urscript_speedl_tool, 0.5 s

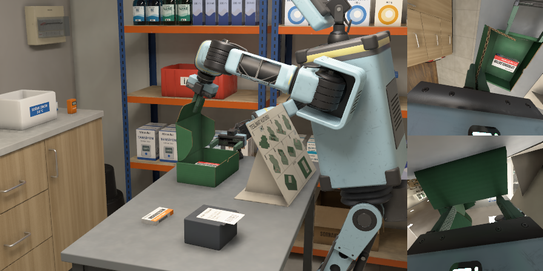R 76 552 2044, -41 6 -91, 91 0 -41, 92. L -40 384 1989, -34 93 17, 84 38 -39, 2. Base. Camera 641, 0 24 97, 100 1 0

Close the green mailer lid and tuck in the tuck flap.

speedl(in_tool([0.000, 0.000, 0.000, 0.00, 0.00, 0.00]), a=5) # right
rq_move(41) # right
speedl(in_tool([-0.001, -0.066, 0.098, 1.13, -0.01, -0.02]), a=5) # left
rq_move(255) # left
set_base([0.000, 0.000, 0.000])
